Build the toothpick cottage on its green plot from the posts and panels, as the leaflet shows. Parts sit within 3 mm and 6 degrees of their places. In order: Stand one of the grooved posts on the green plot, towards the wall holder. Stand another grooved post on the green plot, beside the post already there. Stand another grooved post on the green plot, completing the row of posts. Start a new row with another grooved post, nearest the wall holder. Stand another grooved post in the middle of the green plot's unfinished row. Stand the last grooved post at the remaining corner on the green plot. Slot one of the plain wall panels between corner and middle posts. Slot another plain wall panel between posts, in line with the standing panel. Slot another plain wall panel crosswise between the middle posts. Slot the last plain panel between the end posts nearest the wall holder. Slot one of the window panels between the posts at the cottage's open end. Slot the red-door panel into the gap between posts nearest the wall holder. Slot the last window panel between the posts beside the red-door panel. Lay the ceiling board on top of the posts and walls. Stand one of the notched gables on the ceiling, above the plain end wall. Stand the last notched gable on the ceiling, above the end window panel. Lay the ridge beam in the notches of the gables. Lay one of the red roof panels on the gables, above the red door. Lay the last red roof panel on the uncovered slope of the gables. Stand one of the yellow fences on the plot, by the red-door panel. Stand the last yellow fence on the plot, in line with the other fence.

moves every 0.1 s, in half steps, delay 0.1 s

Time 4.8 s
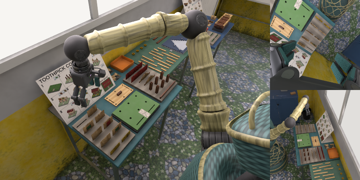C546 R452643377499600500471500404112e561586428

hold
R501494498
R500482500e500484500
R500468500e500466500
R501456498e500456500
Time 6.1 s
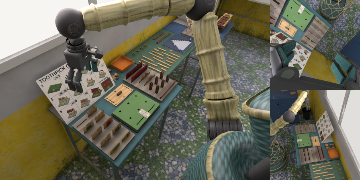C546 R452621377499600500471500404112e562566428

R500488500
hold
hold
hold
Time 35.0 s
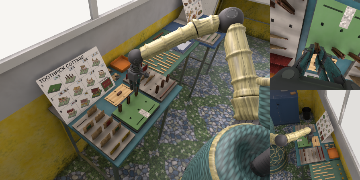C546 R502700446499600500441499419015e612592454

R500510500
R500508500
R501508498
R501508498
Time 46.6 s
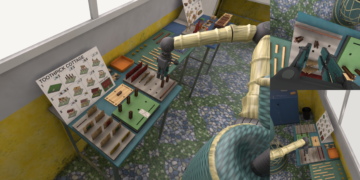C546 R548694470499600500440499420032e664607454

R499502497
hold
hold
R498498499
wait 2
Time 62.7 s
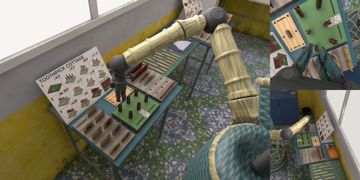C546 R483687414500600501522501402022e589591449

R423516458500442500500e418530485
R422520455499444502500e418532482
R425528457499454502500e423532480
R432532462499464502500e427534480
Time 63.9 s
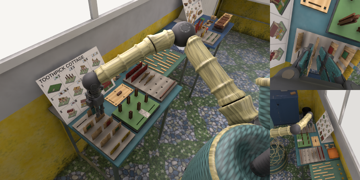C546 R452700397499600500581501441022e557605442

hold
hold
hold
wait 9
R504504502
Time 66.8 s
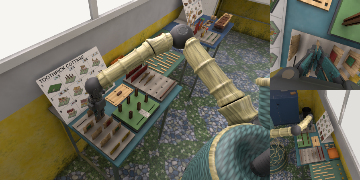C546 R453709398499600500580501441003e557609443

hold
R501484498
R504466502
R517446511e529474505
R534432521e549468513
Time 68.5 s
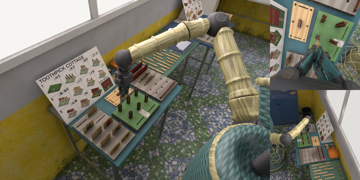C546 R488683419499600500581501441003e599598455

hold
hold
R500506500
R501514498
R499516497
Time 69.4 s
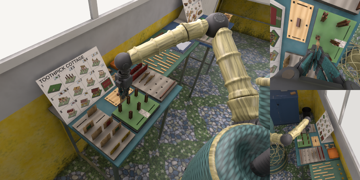C546 R488687419499600500580501441003e598599456

R501518498
R499528497e493516505
R498536499e490520506
R500540500e490518506
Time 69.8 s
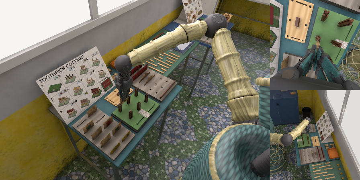C546 R488692419499600500580501441003e597601456

R500538500e491516505
R501534498e491514505
R501528498e494512504
R500518500e496508503
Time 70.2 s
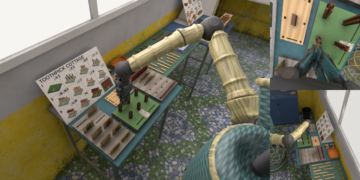C546 R488700419499600500580501441003e595605458

R500512500
R500506500
hold
hold
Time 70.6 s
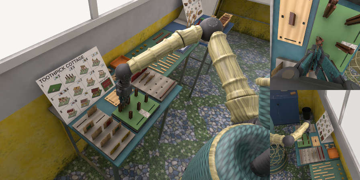C546 R487703419499600500580501441003e595606458

R501502498500500500511
hold
hold
hold
hold
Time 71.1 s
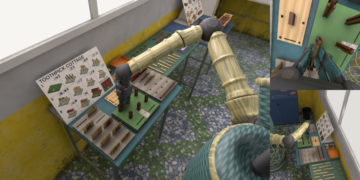C546 R488704419499600500580501441017e595606458

hold
hold
R498478499
R496456498500500500505
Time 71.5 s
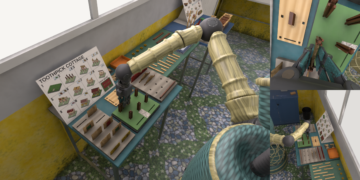C546 R488704419499600500580501441017e595606458

R487446496e500480491
R470450492e481484489
R440460486e450486480
R414470480e422490473
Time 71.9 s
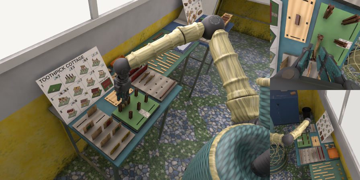C546 R484693418499600500580501441022e594602456

R401484474e407498468
R397496474e403506466
R396506476e402514463
R399516475e405520462
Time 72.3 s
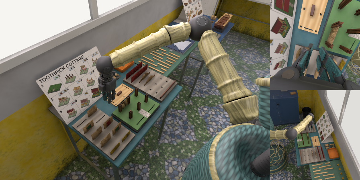C546 R464689413500600500581500441022e575601449

R409526477e415524465
R423534480e427530471
R449536486
R472534493
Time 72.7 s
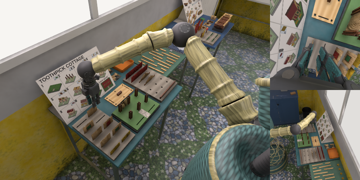C546 R445693409500600500581500441022e555607442

R490522497
R498514499
R500508500
R502504501
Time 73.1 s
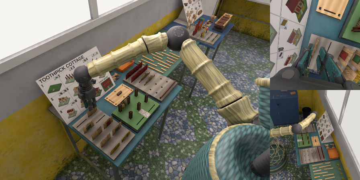C546 R440699407499600500580501441022e551609440

hold
hold
hold
R499508502
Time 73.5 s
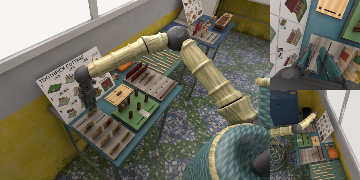C546 R440700408499600500580501441022e551609440

R499516502
R500524500
R501528498
R501526498e496516505
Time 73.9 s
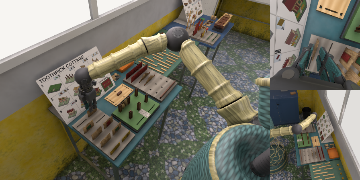C546 R440703408499600500580501441022e551611440

R500520500e496516505
R500514500
R500508500
hold
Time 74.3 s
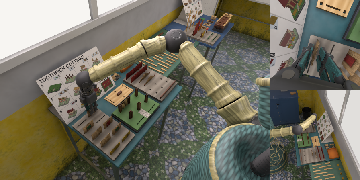C546 R440708408499600500580501441022e550614441

hold
R500500500500500500478
hold
hold
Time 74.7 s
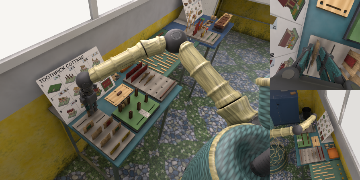C546 R440709408499600500580501441022e550614441

hold
hold
hold
R501484498
R504468500
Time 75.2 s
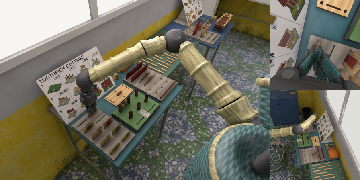C546 R440708408499600500580501441003e550614441

R521452508
R542446518e547472518
R566444530e570470530
R582448538e585470535
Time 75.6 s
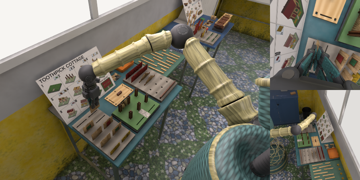C546 R447698411498600500580501441003e556608443

R589452541e592472534
R592458540e593478532
R594464544e597482530
R596466545e600486529
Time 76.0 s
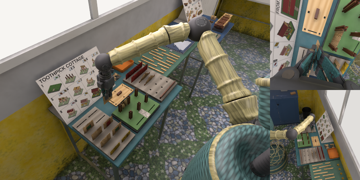C546 R466688420498600500581502441003e577602450

R596470545e601492525
R596474545e599498522
R591482542e596502518
R582490538e586506515
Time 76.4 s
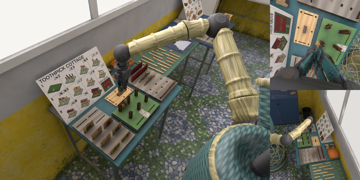C546 R487681430498600500580502441003e600600456

R560502527e561512512
R539512517
R518514509
R505510503501500498500
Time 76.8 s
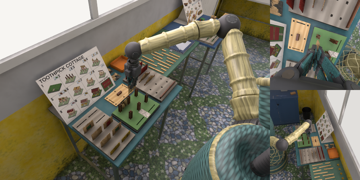C546 R499682435499600500580501441003e615602459

R500506500
R498504499
hold
hold
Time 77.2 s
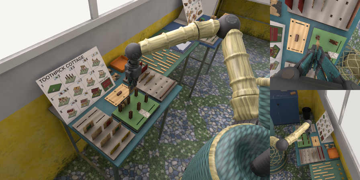C546 R499684435499600500580501441003e615602459

hold
R501506498
R501514498
R501516498
R499512497
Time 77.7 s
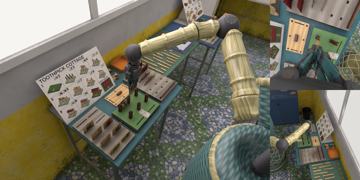C546 R500686435499600500580501441003e615603459

R499510497
R500510500
R500514500
R500520500
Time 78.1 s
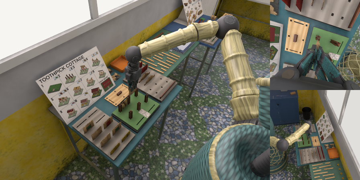C546 R499688435499600500580501441003e614603460

R500528500e495516506
R499536497e494520508
R498540499e492518507
R500540500e493516505
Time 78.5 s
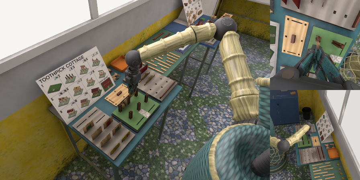C546 R499694435499600500580501441003e613606461

R501532498
R501524498
R498518499
R498514499
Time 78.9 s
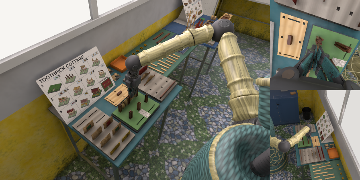C546 R499702435499600500580501441003e612609462

R500508500
hold
hold
R500502500500500500511
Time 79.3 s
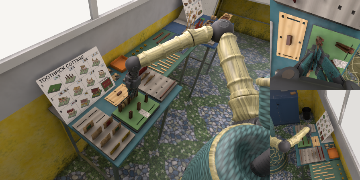C546 R499703435499600500580501441003e611609462

hold
hold
hold
hold
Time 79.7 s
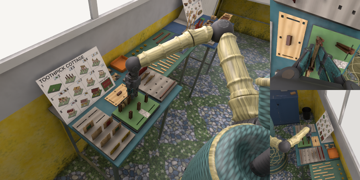C546 R499704435499600500580501441017e611610462

hold
hold
R500478500
R497456496500500500505e507484495
R490448484e497480492
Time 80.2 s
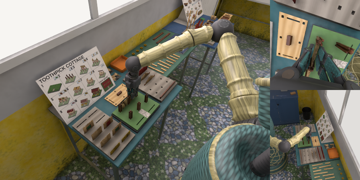C546 R499702435499600500580501441017e612609462

R477452469e478478489
R460462445e451474482
R444472424e426472477
R435482410e413474473
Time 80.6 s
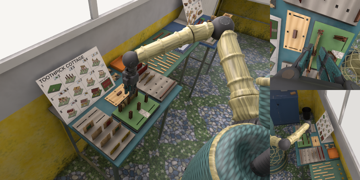C546 R494692428499600500580501441022e607604459

R434490407e410478469
R436496408e409482467
R436500408e408486464
R434502407e408490461
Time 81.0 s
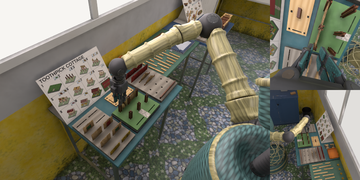C546 R482689411499600500581501441022e587598452

R434506407e408494457
R434512407e408498452
R435516410e410504451
R440522417e416508454
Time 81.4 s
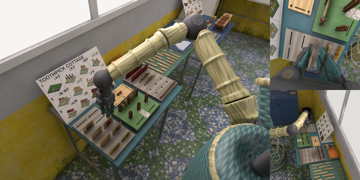C546 R465691388500600500580501441022e566597443

R448528428e427512458
R465530449e446516469
R478530472e468516484
R492520489
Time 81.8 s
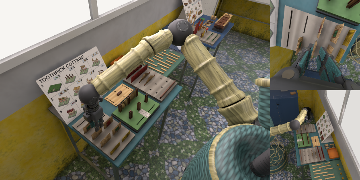C546 R454696372500600500581500441022e550599433

R499514497
R500508500
hold
hold
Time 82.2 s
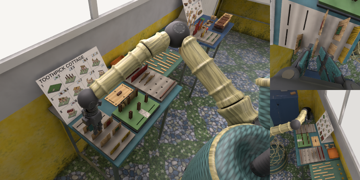C546 R453700371499600500581501441022e548600432

R502500501
hold
hold
R500508500
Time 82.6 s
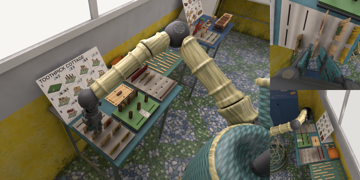C546 R453700371499600500581501441022e548600433

R500516500
R500524500
R500528500
R501526498e492516503
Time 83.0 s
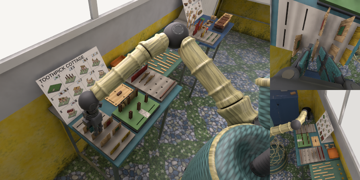C546 R453704371499600500581501441022e547602433

R501520498e494516504
R500514500
R500508500
hold
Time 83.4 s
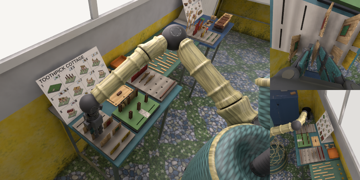C546 R453708371499600500581501441022e546604433

hold
R501500498500500500478
hold
hold
hold
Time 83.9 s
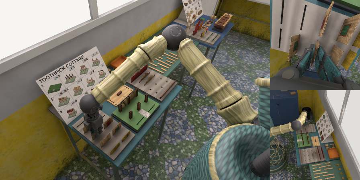C546 R453709371499600500580501441003e545605433

hold
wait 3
R500486500
R500468500
R500446500e515478501
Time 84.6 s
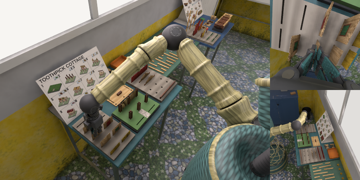C546 R453708371499600500581501441003e546604433

R501430503e520472501
R514424516501508498500e536462504
R530424530501518498500e552458512
R543434543500530500500e566458519
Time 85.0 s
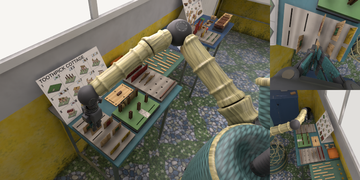C546 R454694372499600500579501439003e551597433

R553448555500540500500e574460523
R555460560498548499500e576464522
R555468560499556497500e573468518
R556478559501560498500e571470515
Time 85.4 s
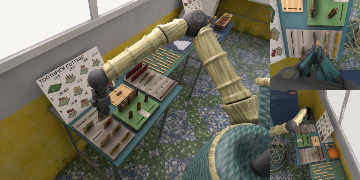C546 R465681384498600500558501419003e567588438

R556482559501560498500e572470513
R556486559501562498500e571474510
R556490559501564498500e570476508
R556492559501562498500e568478507
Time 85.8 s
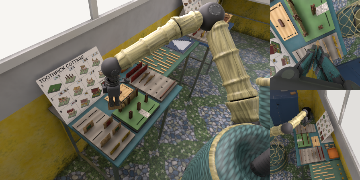C546 R478677397499600500515500401003e584582441

R556494559500560500500e568480507
R558500559500558500500e568484507
R557504561501556498500e566490506
R556510559501548498500e561496508
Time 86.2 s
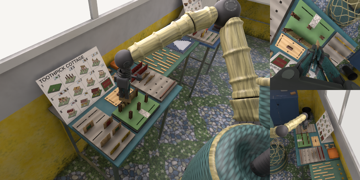C546 R491676410499600500468499405003e600578443

R550518551501536498500e554502509
R535524537501524498500e534504508
R521526521501512498500e516508508
R509518509
